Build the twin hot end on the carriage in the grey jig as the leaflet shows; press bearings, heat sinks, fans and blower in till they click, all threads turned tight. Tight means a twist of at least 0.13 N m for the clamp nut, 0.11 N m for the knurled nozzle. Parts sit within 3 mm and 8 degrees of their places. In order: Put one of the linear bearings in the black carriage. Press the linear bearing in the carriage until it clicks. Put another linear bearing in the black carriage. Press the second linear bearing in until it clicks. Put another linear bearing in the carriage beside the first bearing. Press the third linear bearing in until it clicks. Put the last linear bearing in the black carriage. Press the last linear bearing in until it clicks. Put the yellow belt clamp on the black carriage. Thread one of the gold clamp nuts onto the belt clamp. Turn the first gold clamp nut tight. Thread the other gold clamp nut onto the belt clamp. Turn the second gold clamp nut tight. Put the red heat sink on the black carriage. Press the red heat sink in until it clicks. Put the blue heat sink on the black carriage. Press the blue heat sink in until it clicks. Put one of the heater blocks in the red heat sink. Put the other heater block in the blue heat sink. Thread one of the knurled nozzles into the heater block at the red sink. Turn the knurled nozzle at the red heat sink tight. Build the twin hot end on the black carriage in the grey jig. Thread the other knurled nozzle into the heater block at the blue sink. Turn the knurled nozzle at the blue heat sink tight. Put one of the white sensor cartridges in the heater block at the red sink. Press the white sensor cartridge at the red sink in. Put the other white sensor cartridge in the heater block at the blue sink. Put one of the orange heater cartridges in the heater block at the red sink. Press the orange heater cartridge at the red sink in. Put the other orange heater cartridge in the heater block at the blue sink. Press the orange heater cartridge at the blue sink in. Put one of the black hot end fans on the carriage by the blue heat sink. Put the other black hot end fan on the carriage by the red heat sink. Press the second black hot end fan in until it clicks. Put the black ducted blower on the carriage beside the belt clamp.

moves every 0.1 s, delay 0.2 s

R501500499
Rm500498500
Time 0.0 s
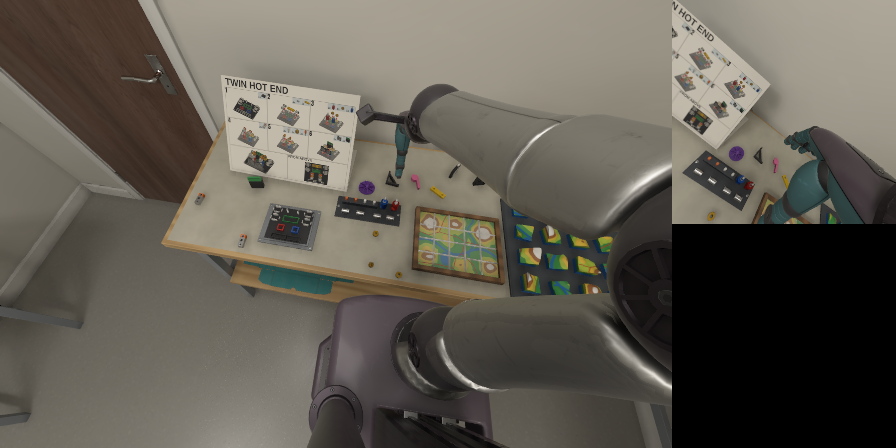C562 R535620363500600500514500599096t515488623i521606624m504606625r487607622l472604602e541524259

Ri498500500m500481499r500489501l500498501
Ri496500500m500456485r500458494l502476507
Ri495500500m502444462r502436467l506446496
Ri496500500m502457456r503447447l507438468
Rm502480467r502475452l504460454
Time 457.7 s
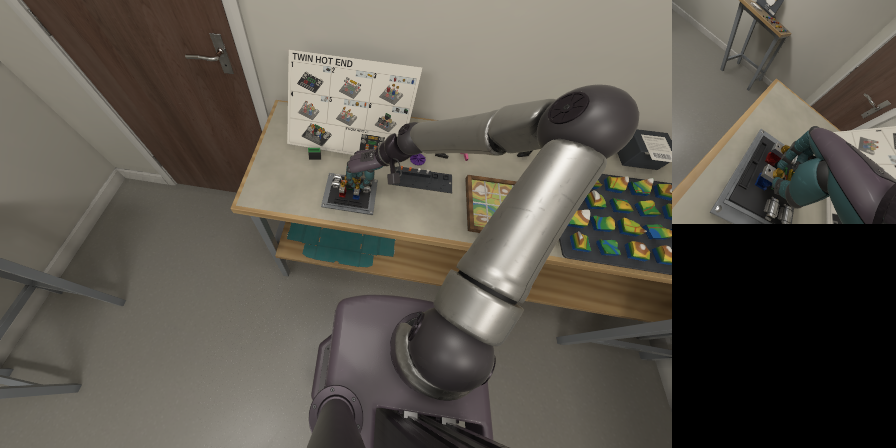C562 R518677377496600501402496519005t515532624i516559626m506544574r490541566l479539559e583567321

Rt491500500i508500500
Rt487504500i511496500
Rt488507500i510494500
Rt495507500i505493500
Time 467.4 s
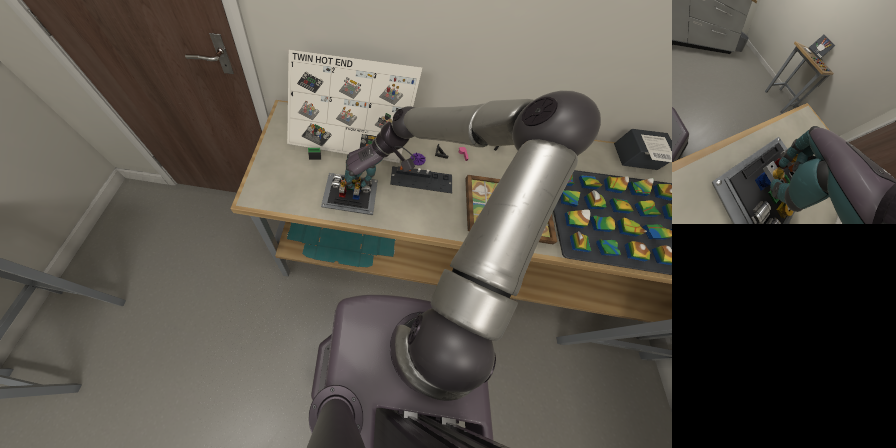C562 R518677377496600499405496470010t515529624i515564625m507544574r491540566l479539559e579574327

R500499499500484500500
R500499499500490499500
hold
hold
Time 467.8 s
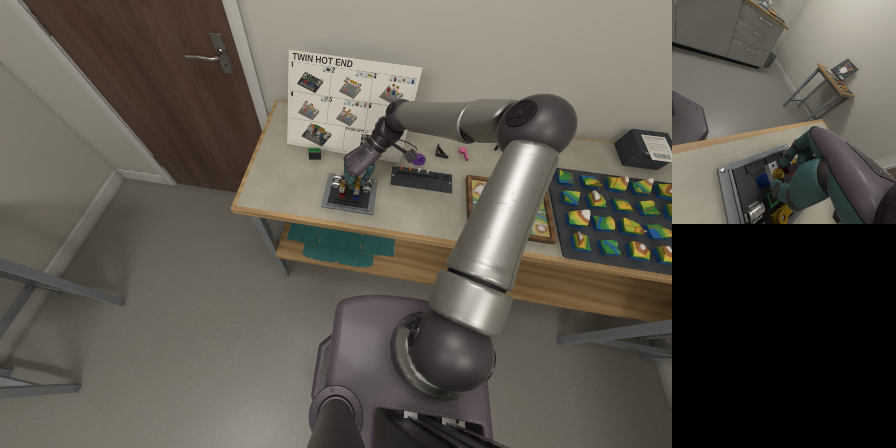C562 R518677377497600498414496448010t515529624i515564625m507544574r491540566l479539559e576578331

hold
Rt499504500i500496500
hold
R501500499t500504500i500496500
Rt500504500i500495500
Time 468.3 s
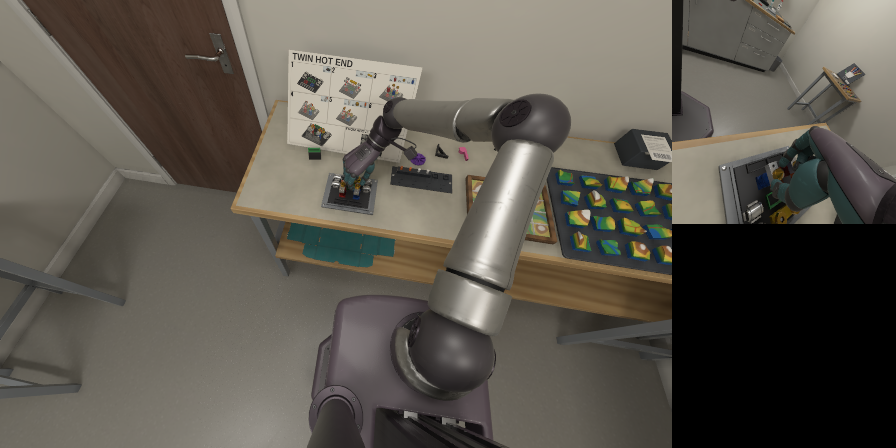C562 R518677377498600498416497445009t515529624i515564625m507544574r491540566l479539559e575578331

R501499499t500499500
Rt500501500i500499500
Rt501505499i501495498m500500499r500500499l500500499
Rt501509498i501492497m500500497r500500497l500500497
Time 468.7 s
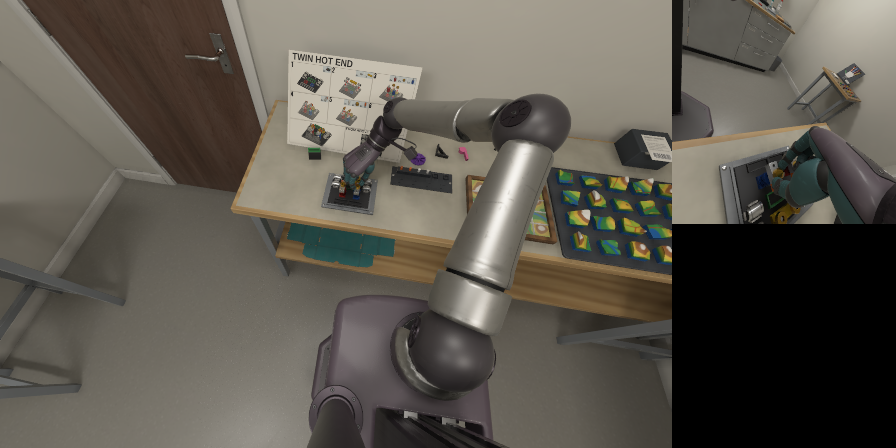C562 R518677377497600498416497445005t515532624i516559626m507544574r491540566l479539559e575578331

Rl501500497
Ri502491497m500500497r500500497
Rt501508498m500500497r500500497l501501498
Rm500500497l500500498
Rm500500497r499500497l500500498
Rm500500497r499500497l500500498
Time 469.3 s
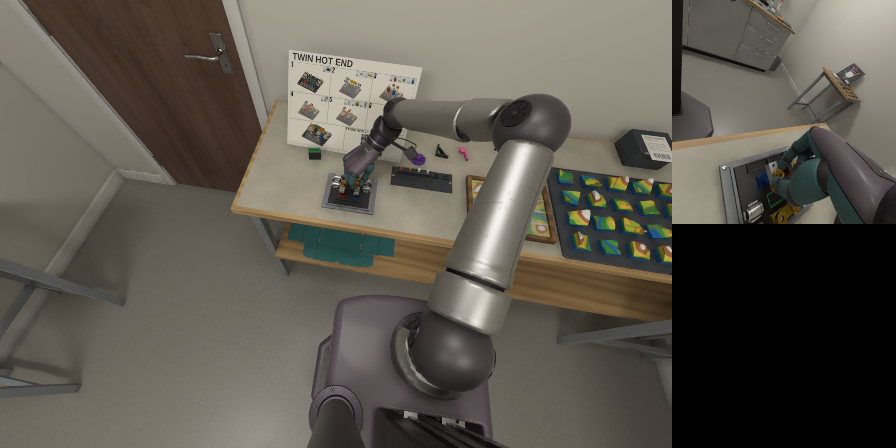C562 R518677377498600498416497445003t515533624i516559625m507544570r491540562l479539556e575578331

R501500499t501517494i502483493m500500497
R501502499t503529487i505471486m500500497r500501499l500501499
R501502499500504501500t505537481i507465480r500501499l500501499
R501500499500512501500m500500498r500501499l500501499
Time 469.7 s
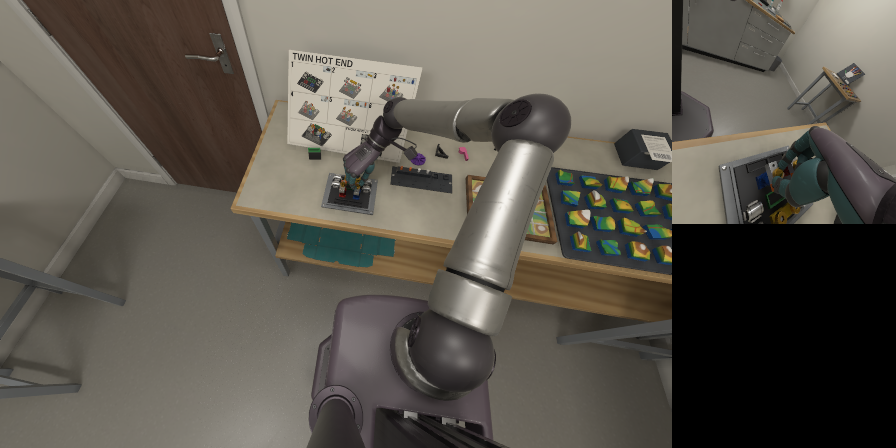C562 R518677377498600498416497445002t515534624i516558625m507544566r490540559l479540553e575578331

R501499499500518500500m500501498r500501498l500501498
R501500499500522500500t506535482
R500500499501522500500i507465480r500501499l500501499
R500500499501523500500
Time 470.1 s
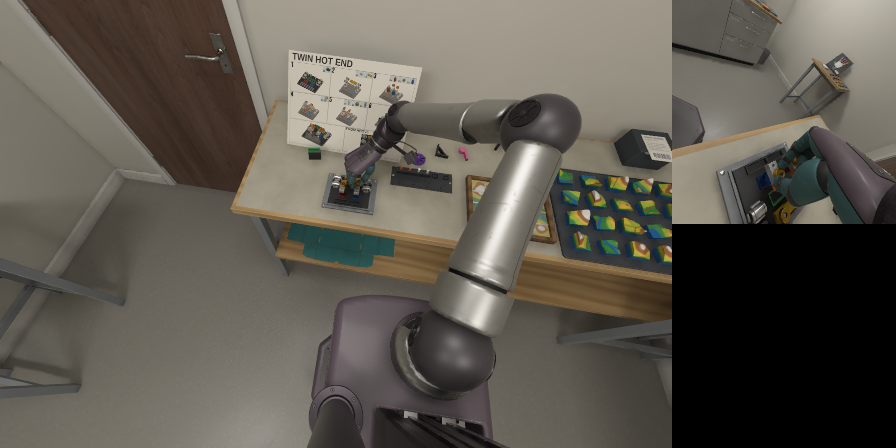C562 R518678377497600498409497458001t513535624i516558625m507545564r490541557l478541552e577577330

R500501499500522500500
R501501499500523500500t509535482r500501499
R501502499500522500500
R501502499501523500500
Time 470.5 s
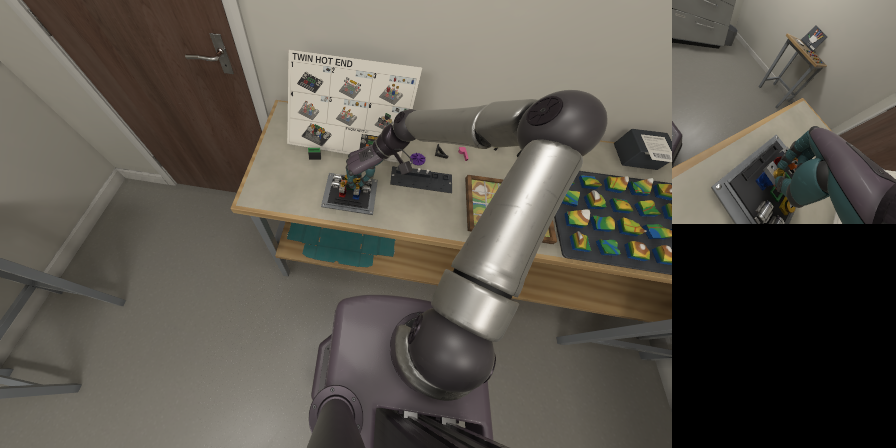C562 R518678377497600499401497485001t511535623i517557625m507545563r490542557l478542551e580573326

R501502499501522500500t512535482r499501499
R501502499500522500500
R501502500500522500500
R501503500500523500500
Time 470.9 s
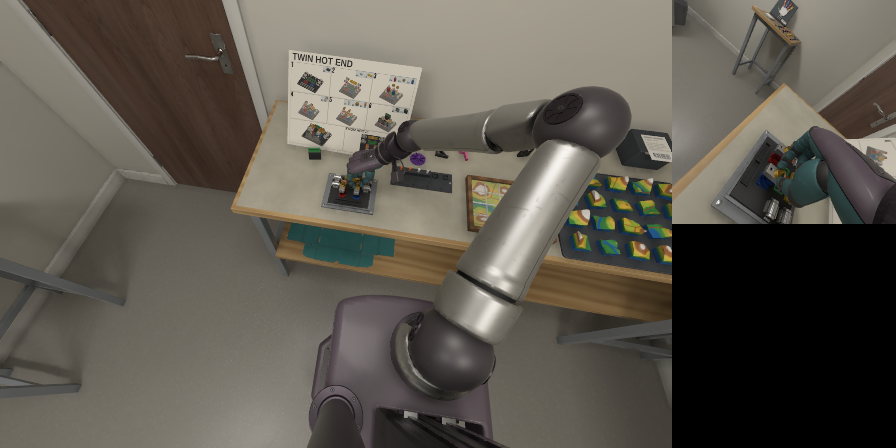C563 R518677378497600501401497515001t510536623i517557625m507545563r490543556l478542551e582567322

R501503499501522500500t514535482i506467481
R501503499501520500500
R501503499500518500500t515536481
R501504499500517500500
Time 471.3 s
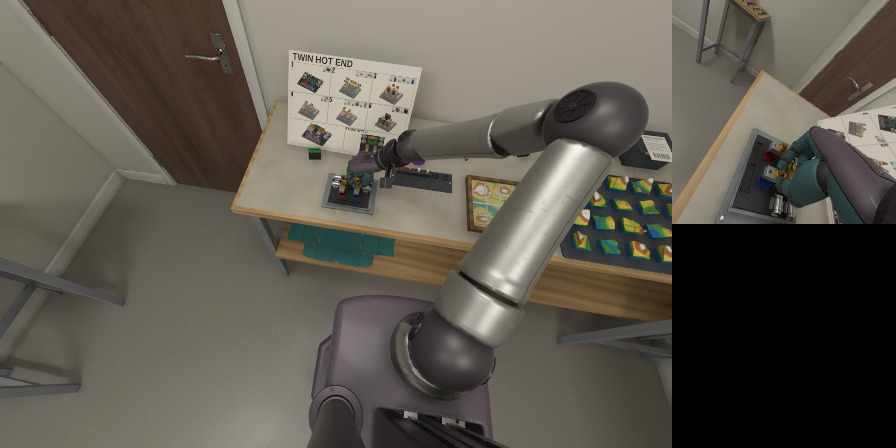C563 R518677378497600502409496541001t510536623i517557625m507545563r489543556l478542551e582564319

R501504499500516500500
R501504499500514500500
R501504499500510500500t516536481i506467481
hold
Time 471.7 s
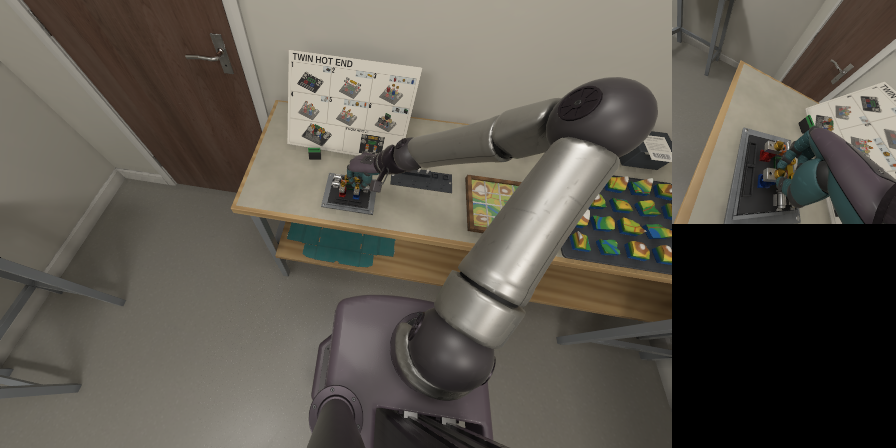C563 R518677378497600502418496557001t509536623i517557625m507545563r489543556l478542551e581561318

Rt518536481
hold
Rt519536480
hold
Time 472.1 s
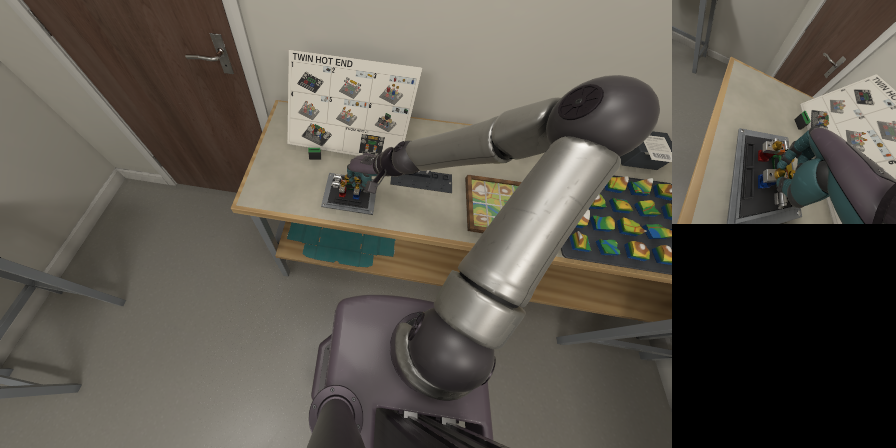C563 R518677378497600503423496564000t509536623i517557625m507545563r489543556l478542551e581560317

R501504499500496499500
R501504499500488499500
R501504499500486500500t519537480i506467482
R502504499499490500500
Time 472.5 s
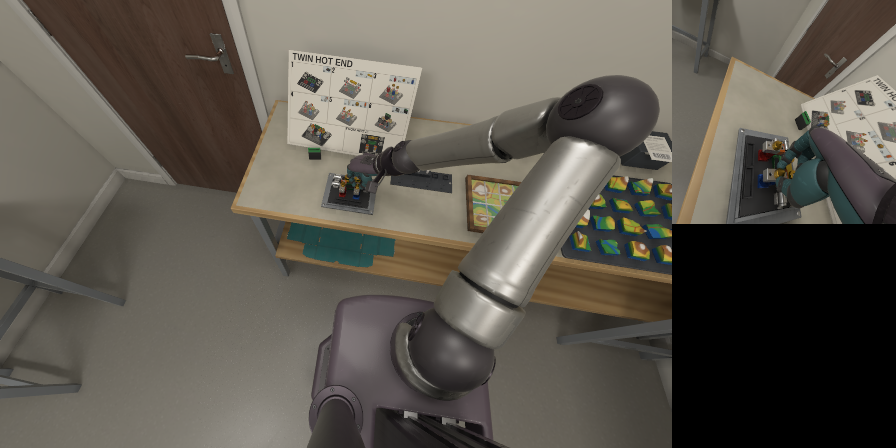C563 R518677378497600503421496562001t510535623i517557625m507545563r489543556l478542551e581560317

hold
R501504498
hold
hold
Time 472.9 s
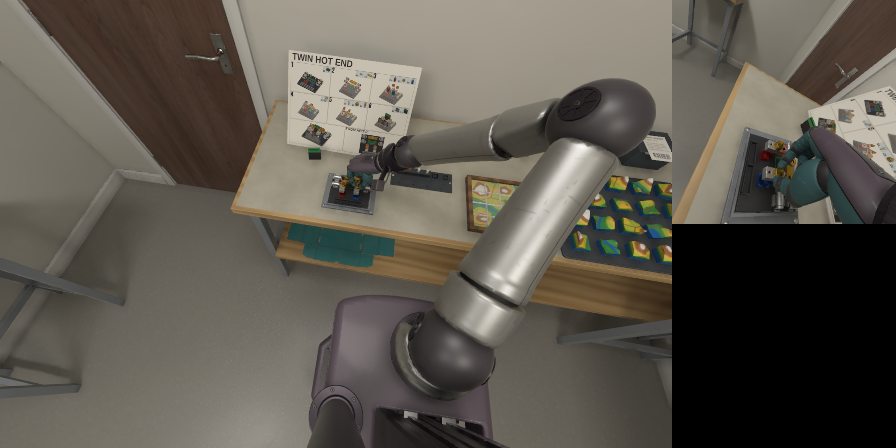C563 R518677378497600502415496552002t515535624i517558625m507545563r489543556l478542551e582562318

R500499499500500500500
hold
hold
hold
R500499499
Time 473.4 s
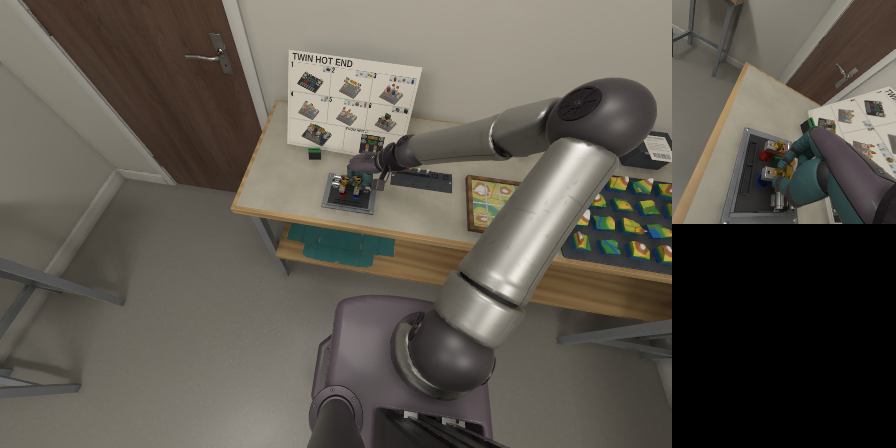C562 R518678377497600502414496551002t516535624i516558625m507545563r489543556l478542551e582562318

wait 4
Rt508520493i503482493
Rt499500500i500499500
Rt500498500i499502500
Rt501496500i499504500
Rt502495500i499506500m500500502r500499502l500499501
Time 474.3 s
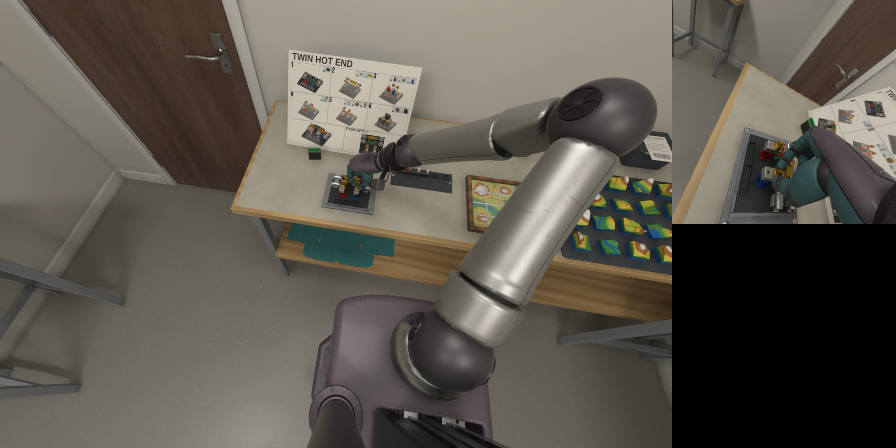C562 R518678377497600502414496551003t515534624i518558626m507545563r489543556l478542551e582562318

Ri499506500m500498506r501497503l501498505
Rt500498500i499503500m500499504r500498506l500499503
Rt499500500m500499507r500499504l501498506
Rm499500505r500500503
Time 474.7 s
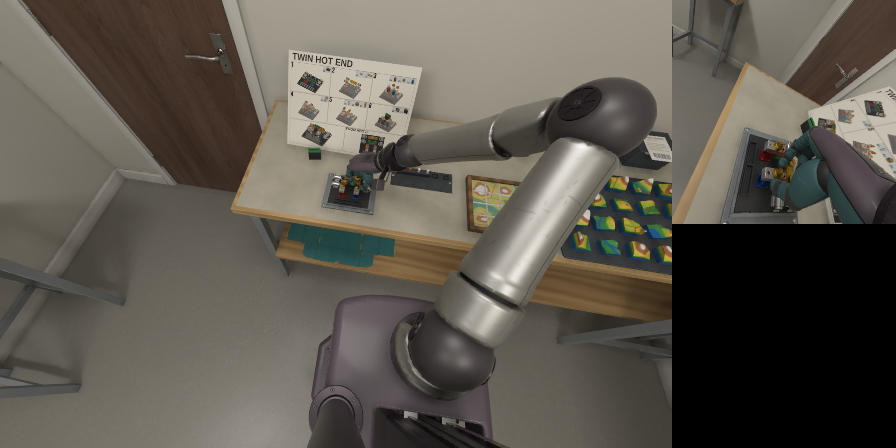C562 R518678377497600502414496551011t516529624i516564626m507545565r490542557l478541552e582562318

R500499498m499500505r500500502
Rr500500502
Rm500500502r500500502l500500502
Rr500500502
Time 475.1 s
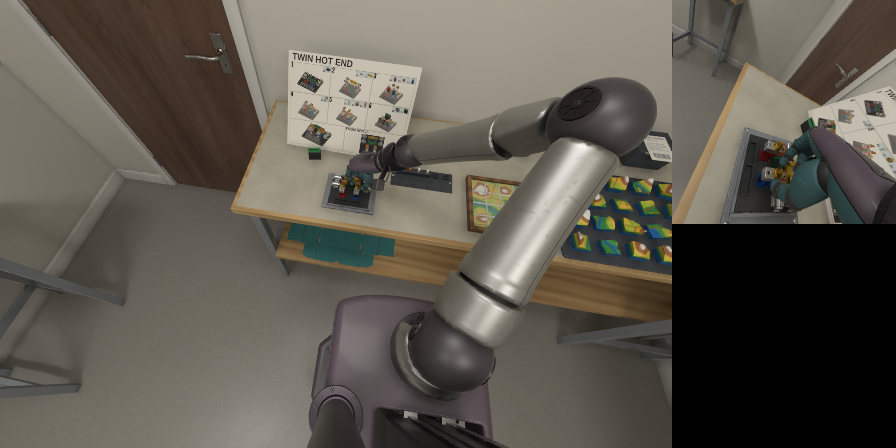C562 R518678377497600502414496551011t515529624i515565626m506544572r490540562l479539558e582562318

R501499499r500500502
Rr500500502
hold
R500494499
R500484499
R500476502502497499500
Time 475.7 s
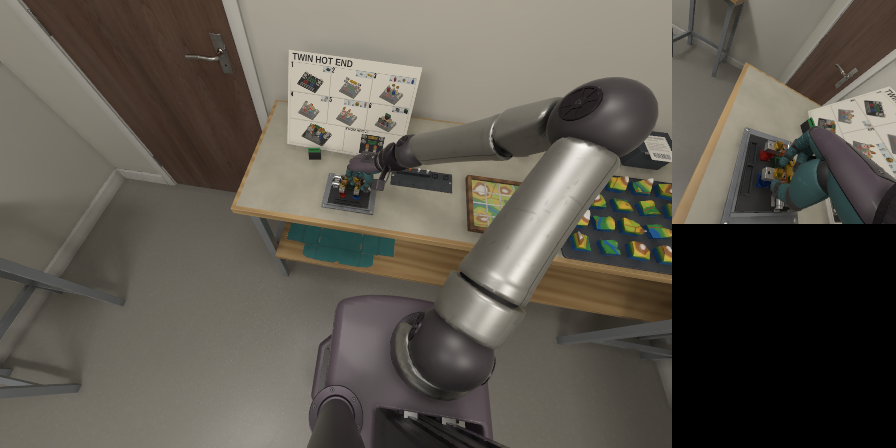C562 R518677377497600502414496551011t515529624i515565626m506544574r490540565l478539560e582562318

R500474507506492498500
R499477514509488496500
R499482520511486496500
R498486523512485496500
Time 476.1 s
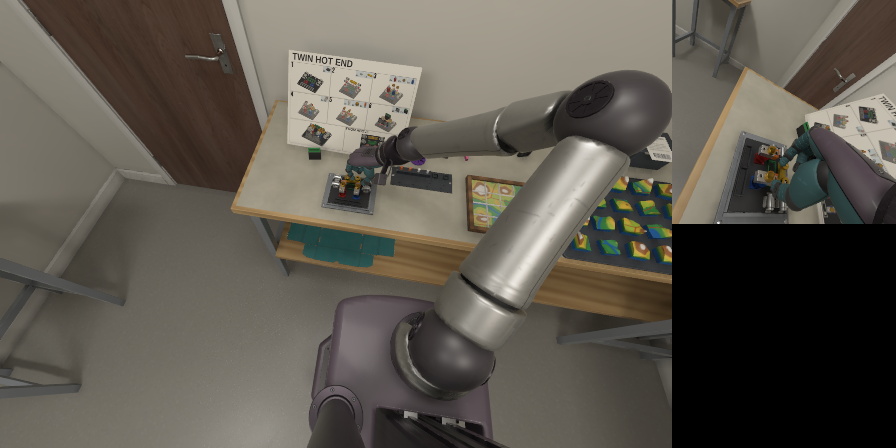C562 R518671378498600505412496548011t515529624i515565626m506544574r490540566l478539560e581558315

R499489525513485496500
R500493525513485497500
R500500523513485498500
R500503517510488499500
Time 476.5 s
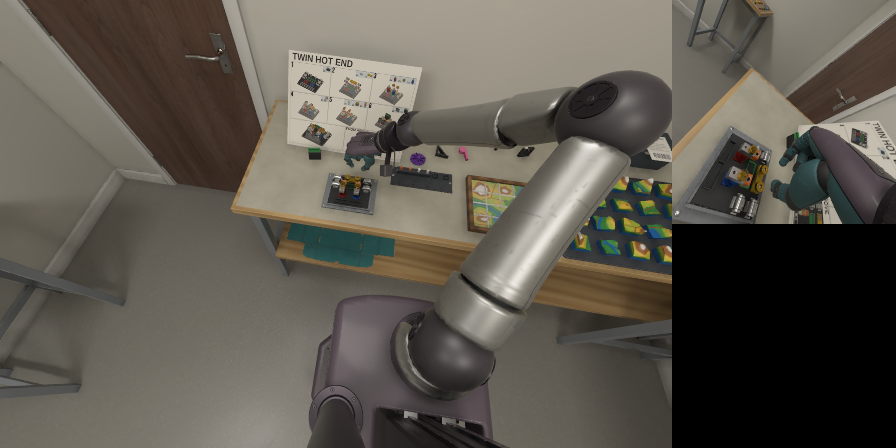C562 R517665387501598519405495530011t515529624i515565626m506544574r490540566l478539560e581559315

R500503509506493499500
hold
hold
hold
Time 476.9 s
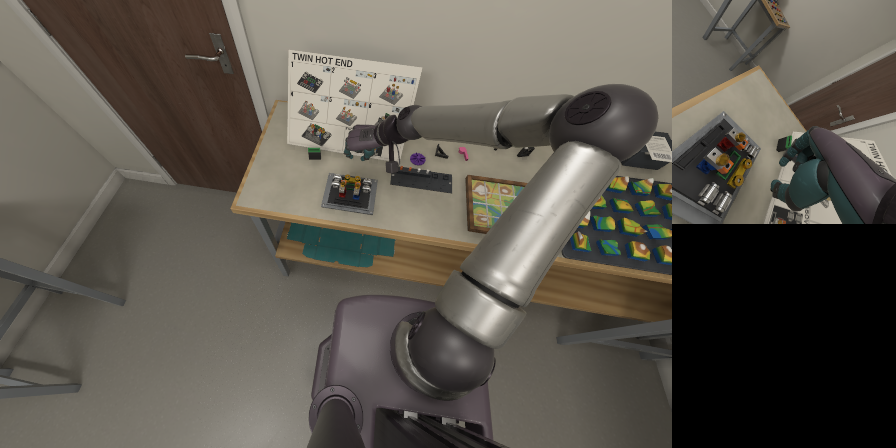C562 R517665394499595531401494515011t515529624i515565626m506544574r490540566l478539560e585565318

hold
B500497500
B500488500
B499474500
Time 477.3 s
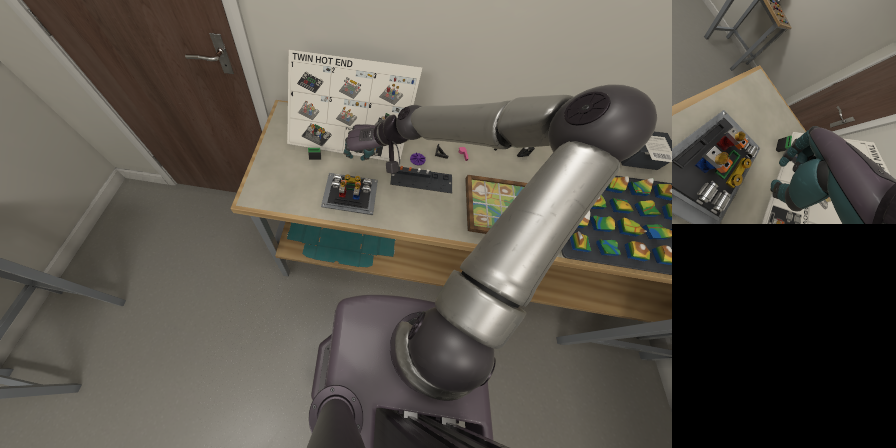C562 R517665395499595532401494514011t515529624i515565626m506544574r490540566l478539560e585565318

B499460500
B498450500
B498443500
B498439500
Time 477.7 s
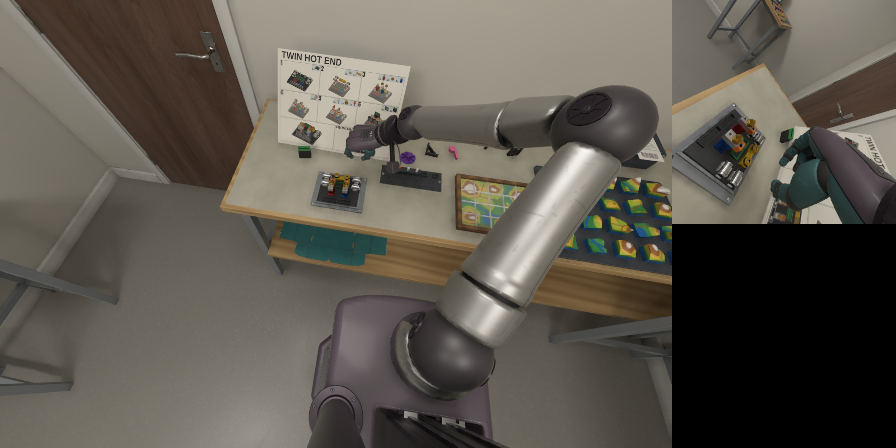C562 R521664391500595532401494516011t515529624i515565626m506544574r490540566l478539560e585564314

B499438501
B499441501
B499447500
B499456500
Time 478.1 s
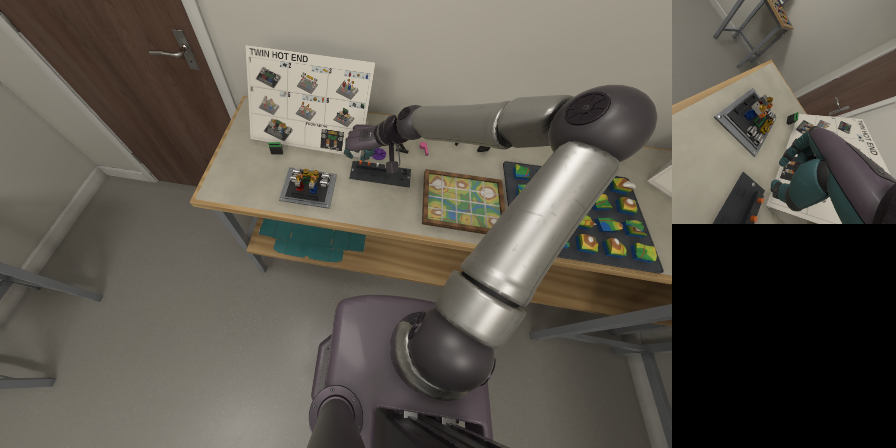C563 R521667391500595532401494516011t515529624i515565626m506544574r490540566l478539560e584566314

B499467500
B499480500
B499492500
hold
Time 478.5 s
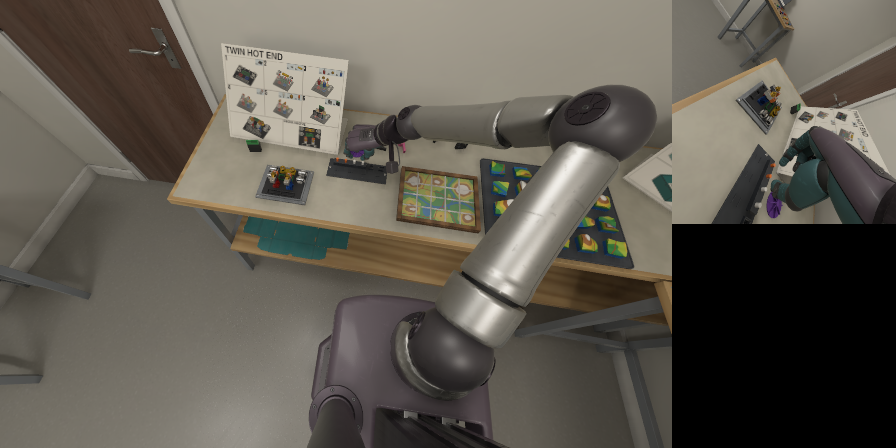C562 R518664395499595532401494516011t515529624i515565626m506544574r490540566l478539560e583564318

hold
hold
hold
R501499500i500498500
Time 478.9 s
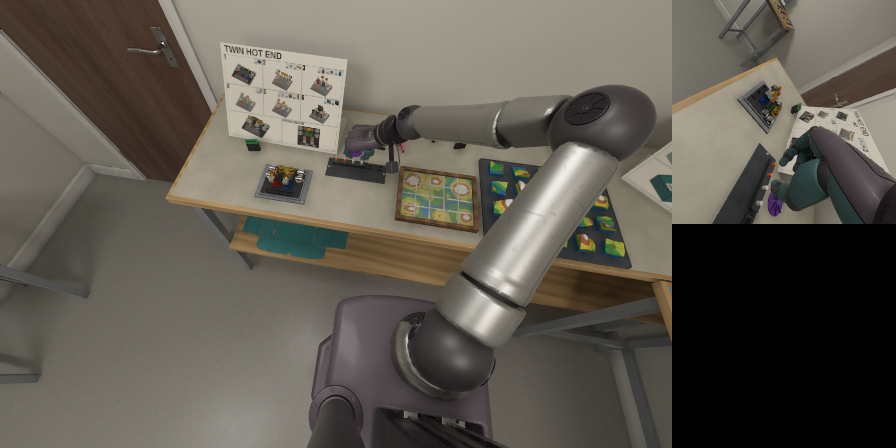C562 R518664395500595532401494516011t515529624i515565626m506544574r490540566l478539560e585563318

R500499506t500504499i500495499l501500499
R499500513t501513497i502486496m500500498r500500498l501500498
R499511524t500504499i500495499m500500501r500500501l501500500
R498525532t501511497i502489496m500500498r500500498l500501498
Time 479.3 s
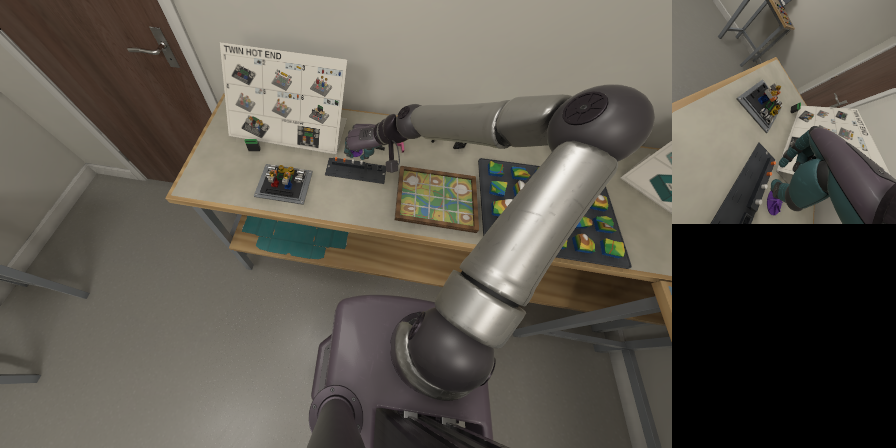C562 R518664396500595532401494516008t515530624i516562625m506544574r490540566l479539560e584564318

R499536536t499494502i498508502m500500501r500500501l500500501
R499539532i499507502
R499535522
R499529511
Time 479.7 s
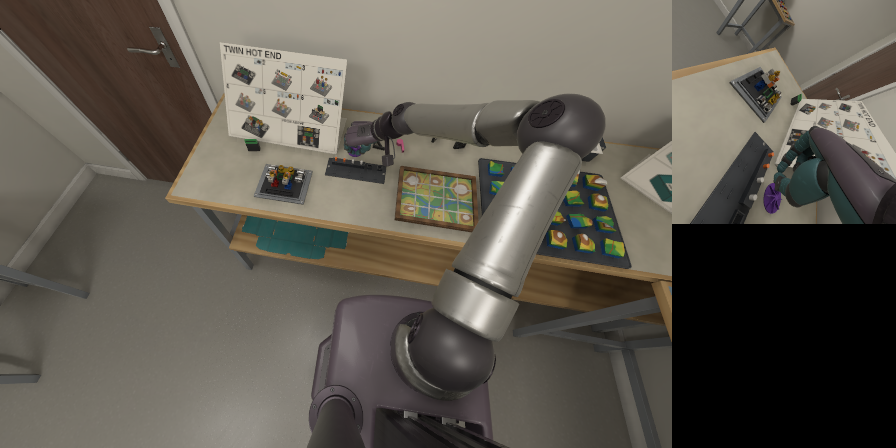C562 R517673408499595531401494516000t515536623i516557624m506544573r490540565l479539559e582573326

R500517504
R500507500
hold
hold
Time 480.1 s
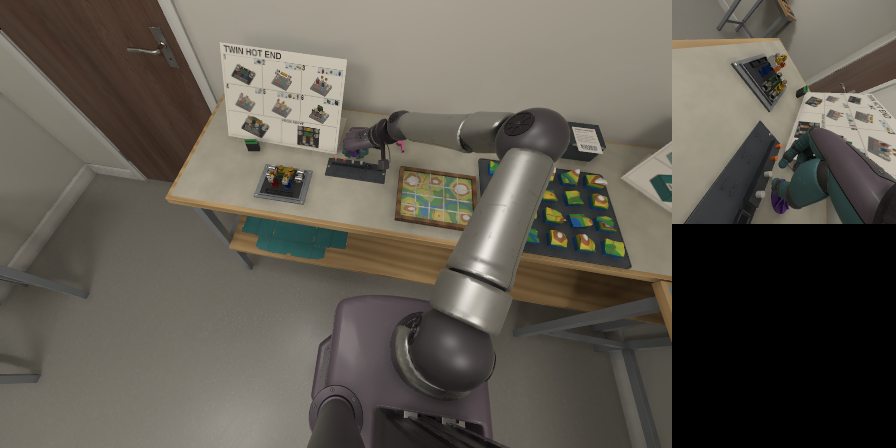C562 R517683412500595531401494516007t515531624i516562625m506544574r490540566l479539560e580583331

R500505499500499500500
R499511500
R499514500
R500511499
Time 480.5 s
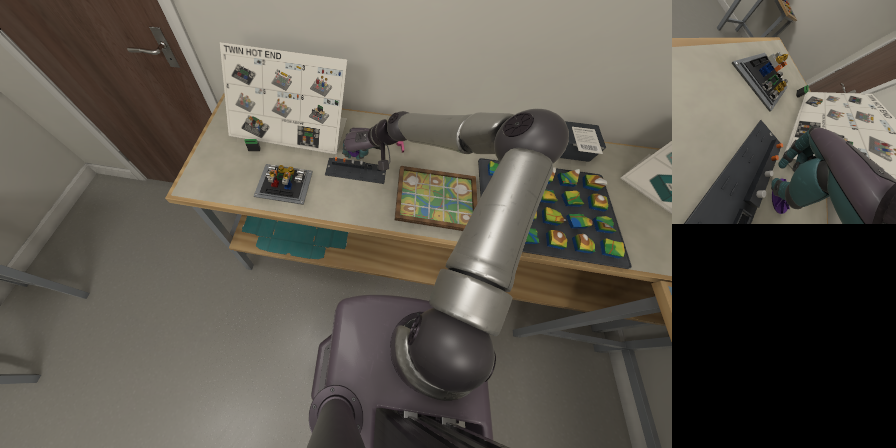C562 R517683412500595532401494516007t515531624i516562625m506544574r490540566l479539560e580584332

R500507498
hold
hold
hold
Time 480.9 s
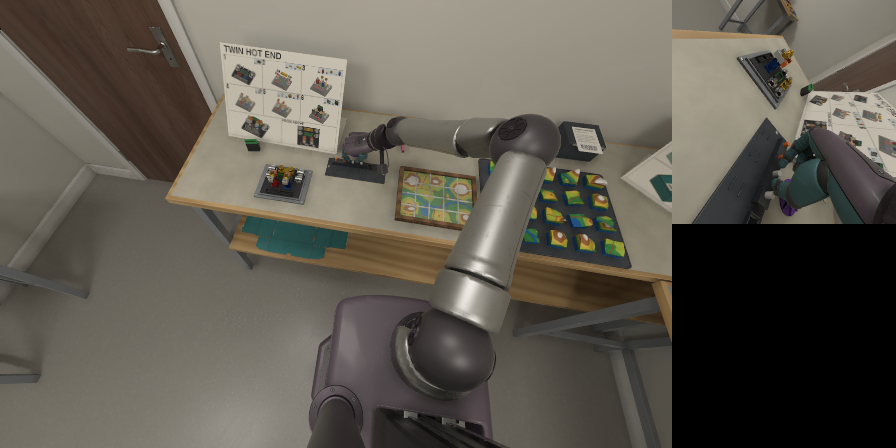C562 R516688412499595531401494515007t515531624i516562625m506544574r490540566l479539560e580588333

Rt500506500i500496500
hold
Ri500495500
Rt500505500i500495500
Rt500505500i500495500
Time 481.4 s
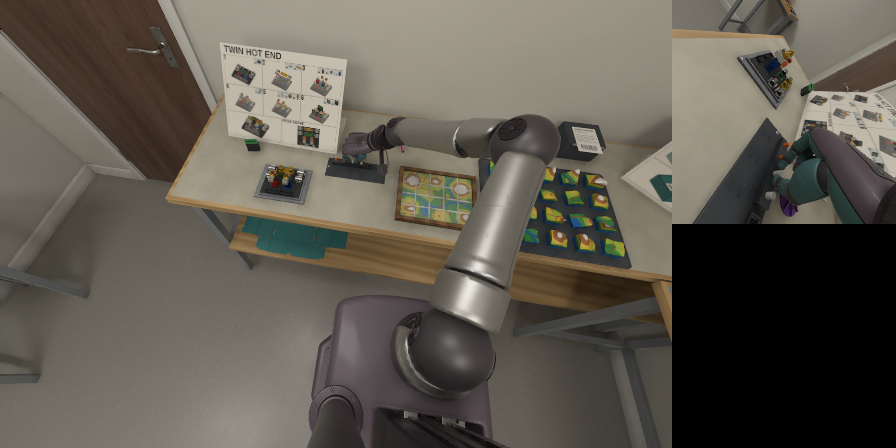C562 R516688412499595531401494515001t515535624i516559625m506544574r490540566l479539560e580588333

Rt500502499i500498499
R501499499t501506497i501494497m500500499r500500499l500500499
Rt502510496i502490496m500500497r500500497l501500497
Rt502512496i502489496
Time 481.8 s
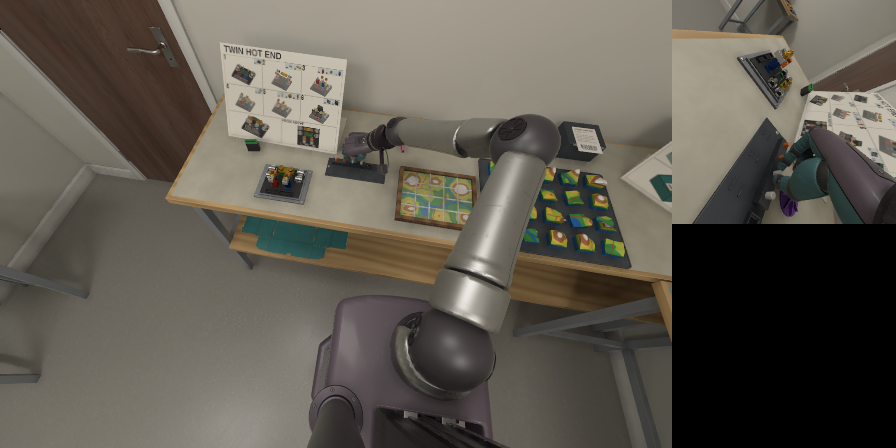C562 R516688412499595531401494515000t515537625i516557626m506544574r490540566l479539560e580588333

Rm500500497r500500497
Rm500500497r500500497l501500497
Rm500500497
Rm500500497r500500497
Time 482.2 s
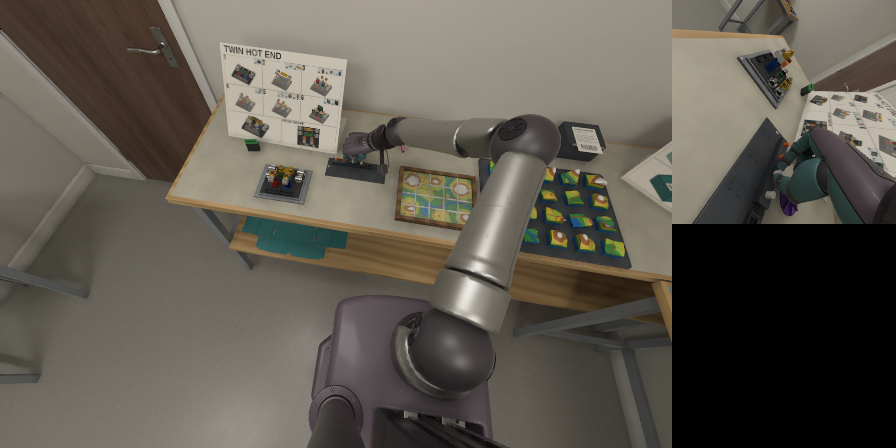C562 R517688412499595531401494515000t515538624i516556625m506544571r490540563l479539557e580588333

Rm500500497r500500497l500500498
R500498499
R500494499m500500497r500501498l500501498
R500489499
R500484499500500501500
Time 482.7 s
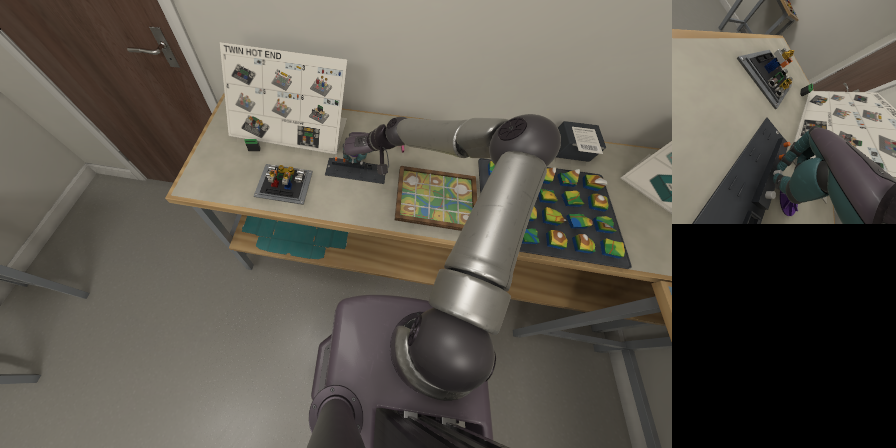C562 R517688412499595531401494515000t515538624i516556625m506544567r490540559l479539553e580588333

R500481499m500501498r499501499l500501499
R496477497
R489473494501500500500
R473472487502500500500m500500499r500501499l500501499
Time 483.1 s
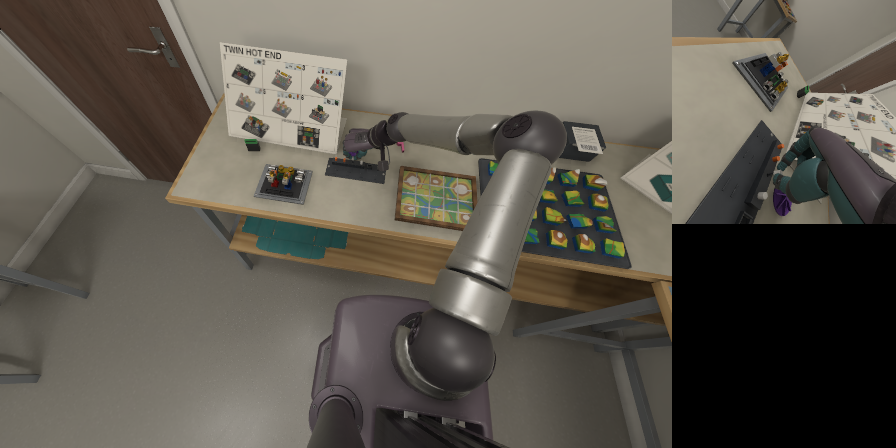C562 R516683412499595531401494515000t515538624i516556625m506544565r490541558l479540552e580585332

R458473481
R447478476503500500500
R442482474503500500500
R440485472503500500500
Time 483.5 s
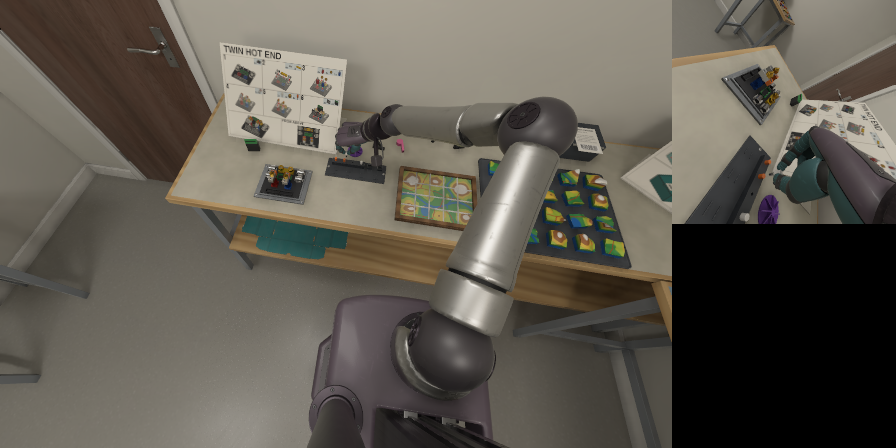C562 R508674409499594533401493515000t515538624i516556625m506545563r490542556l478542551e576576330

R440485473503500500500
R440485472503500500500
R440485473503501500500
R440486472503501500500
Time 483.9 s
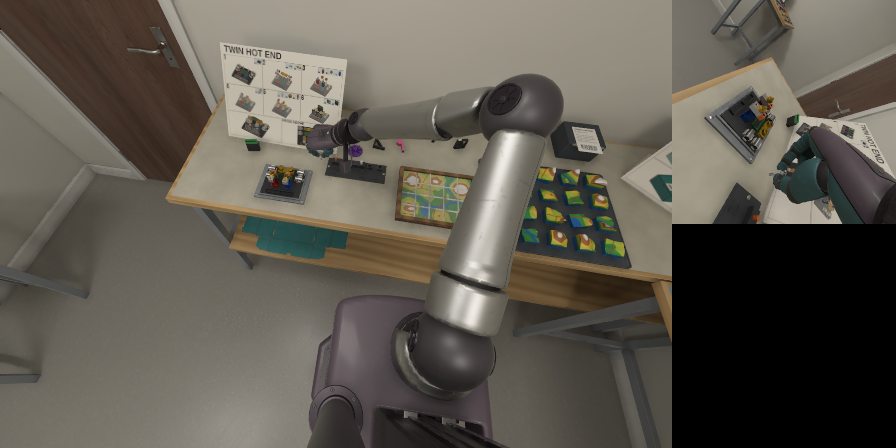C562 R487668400499593536401493515000t515538624i516556625m506545563r490542556l478542551e564567330

R440488473503500500500
R443496474503500500500
R449505476503500500500
R465515483
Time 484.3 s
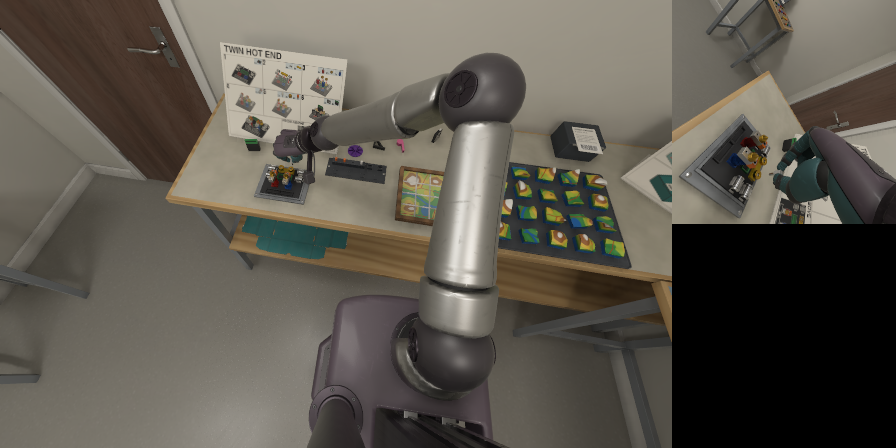C562 R465663391500592539401493515000t515538624i516556625m506545563r490542556l478542551e546559327

R482520491
R496516497
R500508498
hold
